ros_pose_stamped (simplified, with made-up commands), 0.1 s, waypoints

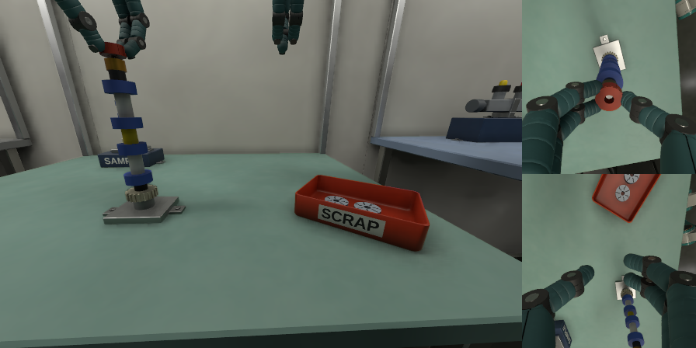R 494 -174 277, 1 0 -100, -94 35 -1, 31, tips 0 -25 145, 12 24 147, -12 23 147. L 526 65 254, 1 -1 -100, -81 59 -1, 18, tips 0 20 145, 12 -15 146, -12 -15 146. Base. Head -19 18. Camera 183 -30 163, 90 -31 -30, -32 -95 0
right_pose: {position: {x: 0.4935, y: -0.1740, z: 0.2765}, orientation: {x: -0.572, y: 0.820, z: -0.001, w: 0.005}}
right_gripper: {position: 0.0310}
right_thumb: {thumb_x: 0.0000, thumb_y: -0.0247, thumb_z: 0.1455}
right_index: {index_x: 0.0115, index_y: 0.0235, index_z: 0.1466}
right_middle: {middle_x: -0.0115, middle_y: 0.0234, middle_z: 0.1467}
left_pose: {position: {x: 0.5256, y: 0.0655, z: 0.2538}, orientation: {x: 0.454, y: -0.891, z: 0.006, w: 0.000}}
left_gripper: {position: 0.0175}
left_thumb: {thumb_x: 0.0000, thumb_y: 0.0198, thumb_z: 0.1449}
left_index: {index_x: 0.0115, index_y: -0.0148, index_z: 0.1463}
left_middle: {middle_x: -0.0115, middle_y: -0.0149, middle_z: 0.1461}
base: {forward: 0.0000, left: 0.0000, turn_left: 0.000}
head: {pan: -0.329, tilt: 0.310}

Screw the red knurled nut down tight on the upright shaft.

right_pose: {position: {x: 0.4938, y: -0.1731, z: 0.2766}, orientation: {x: -0.572, y: 0.820, z: 0.003, w: 0.002}}
right_gripper: {position: 0.0305}
right_thumb: {thumb_x: 0.0000, thumb_y: -0.0248, thumb_z: 0.1455}
right_index: {index_x: 0.0115, index_y: 0.0236, index_z: 0.1465}
right_middle: {middle_x: -0.0115, middle_y: 0.0235, middle_z: 0.1467}
left_pose: {position: {x: 0.5249, y: 0.0659, z: 0.2543}, orientation: {x: 0.410, y: -0.912, z: 0.006, w: 0.000}}
left_gripper: {position: 0.0033}
left_thumb: {thumb_x: 0.0000, thumb_y: 0.0022, thumb_z: 0.1379}
left_index: {index_x: 0.0115, index_y: -0.0015, index_z: 0.1412}
left_middle: {middle_x: -0.0115, middle_y: -0.0008, middle_z: 0.1401}
base: {forward: -0.0003, left: -0.0001, turn_left: -0.001}
head: {pan: -0.326, tilt: 0.309}
